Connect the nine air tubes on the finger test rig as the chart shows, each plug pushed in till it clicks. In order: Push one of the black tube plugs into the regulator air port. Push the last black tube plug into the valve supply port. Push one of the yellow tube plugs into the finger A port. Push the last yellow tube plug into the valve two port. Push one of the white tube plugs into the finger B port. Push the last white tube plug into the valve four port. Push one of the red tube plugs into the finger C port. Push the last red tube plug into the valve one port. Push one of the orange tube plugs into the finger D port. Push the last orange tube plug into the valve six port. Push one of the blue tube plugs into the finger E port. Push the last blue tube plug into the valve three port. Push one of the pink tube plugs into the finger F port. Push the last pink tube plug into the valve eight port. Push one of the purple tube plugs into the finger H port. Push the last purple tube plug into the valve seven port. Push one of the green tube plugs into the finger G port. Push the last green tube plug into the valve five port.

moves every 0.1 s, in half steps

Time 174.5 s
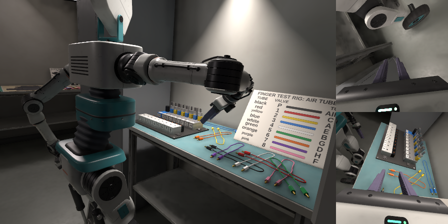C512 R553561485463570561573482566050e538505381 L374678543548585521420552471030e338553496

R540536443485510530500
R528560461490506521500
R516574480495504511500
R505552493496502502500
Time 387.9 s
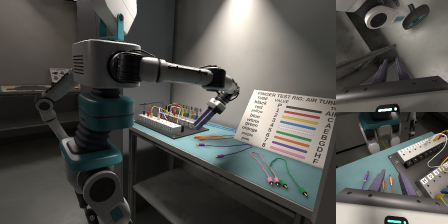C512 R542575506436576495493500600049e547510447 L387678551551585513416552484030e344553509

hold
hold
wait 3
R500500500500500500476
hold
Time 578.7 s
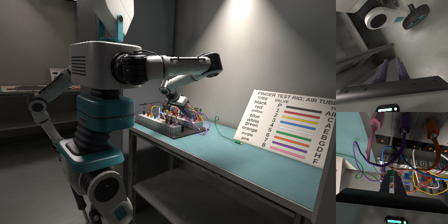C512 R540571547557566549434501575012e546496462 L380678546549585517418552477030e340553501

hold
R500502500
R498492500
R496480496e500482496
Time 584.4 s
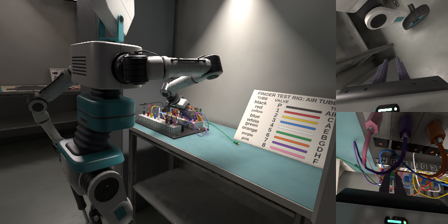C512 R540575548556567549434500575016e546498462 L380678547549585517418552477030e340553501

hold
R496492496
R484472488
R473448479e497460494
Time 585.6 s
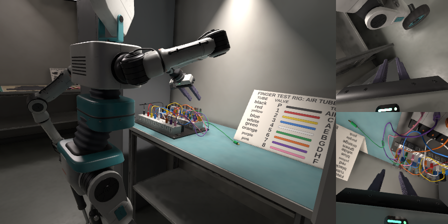C512 R546543538559566546425524562050e546477447 L380678547549585517418552477030e340553501

R564486481474484481500e501482470
R562486481472484483500
R562488479470488485500
R560488477468490486500
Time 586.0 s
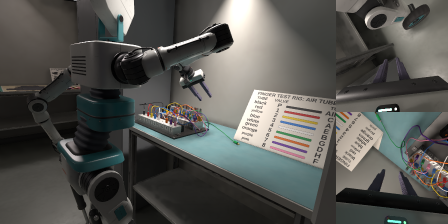C512 R559540535562567541423543547050e546473441 L380678547549585517418552477030e340553501

R558492475465490490500
R556492476465492492500
R551496474465494494500e491486507
R545498473464494498500e491486511
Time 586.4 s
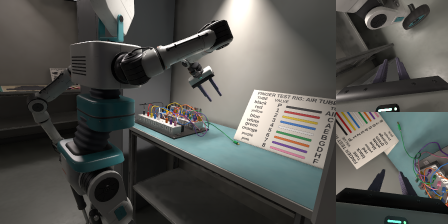C512 R573538528565572524424559526050e545470441 L380678547549585517418552477030e340553501

R541500471464492502500e493492511
R539506469464492506500
R535512468467490510500
R531516470470486516500
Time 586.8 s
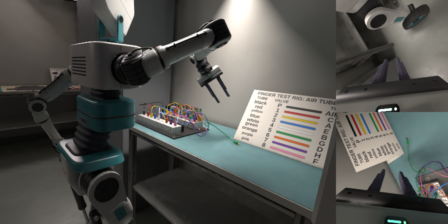C512 R581539522560579508420560504050e544470443 L380678547549585517418552477030e340553501

R529520469472484517500
R526524467474484517500
R522526463472486515500
R520526461469486514500
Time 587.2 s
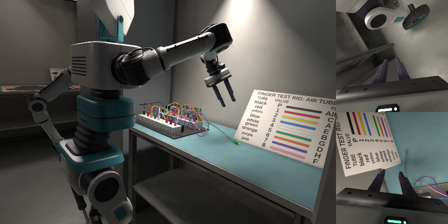C512 R587545514549587496414547482050e546473443 L380678546549585517418552477030e340553501

R518526464467486510500
R516526464467488508500
R514524464464492504500e494510535
R512522464464494502500e491508543
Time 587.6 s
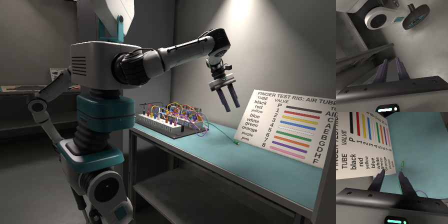C512 R590550507544588480413536466050e546477449 L380678547549585517418552477030e340553501

R510520467464494502500
R508520465464494500500
R508520465464496498500
R508520467464498498500
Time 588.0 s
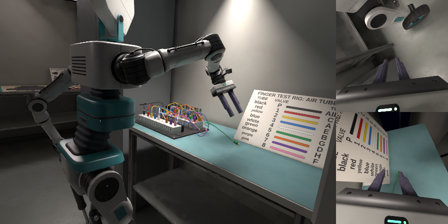C512 R593555498545578456415522452050e544481458 L380678547549585517418552477030e340553501

R508520467464498500500
R508526465464496500500
R506540463464496502500
R506556467468496504500
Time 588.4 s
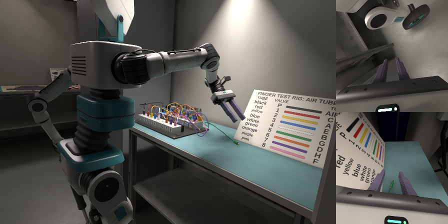C512 R595561490545563437416507446050e542490467 L380678546549585517418552477030e340553501

R505572477480496502500
R503572488492498501500
R500542496
R500512500500498500500
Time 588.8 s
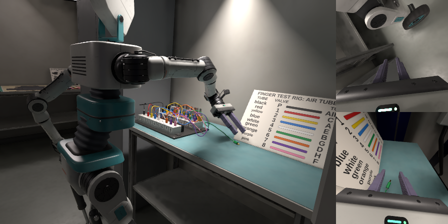C512 R595575487545557432417500445050e541501471 L380678547549585517418552477030e340553501

hold
R500500500500500500500
hold
hold
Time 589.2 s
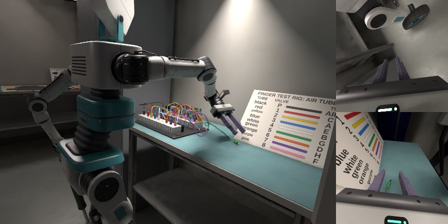C512 R595575487546557432417500444050e541501471 L380678547549585517418552477030e340553501

R497524512500500500477e497534506 Le500500500
R497546523e486560520
R496552521
R498542516
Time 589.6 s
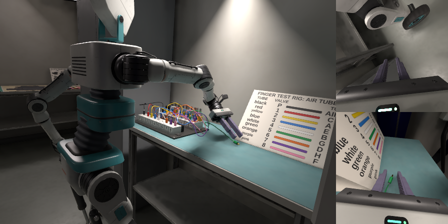C512 R595582491545557432417500445028e538510474 L380678547549585517418552477030e340553501

R499536512
R499530508
R498518504
hold
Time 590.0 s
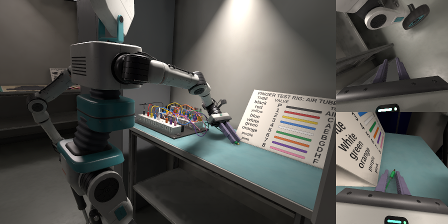C512 R594589492545557432417500445027e535517478 L380678547549585517418552477030e340553501

hold
R500500500500500500473
R500502500
hold
hold
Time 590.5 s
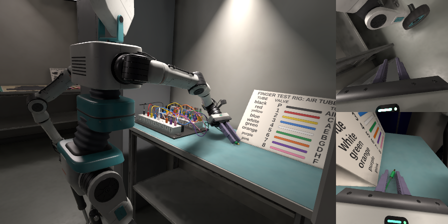C512 R594589492546557432417500445027e534517478 L380678547549585517418552477030e340553501

hold
hold
hold
hold
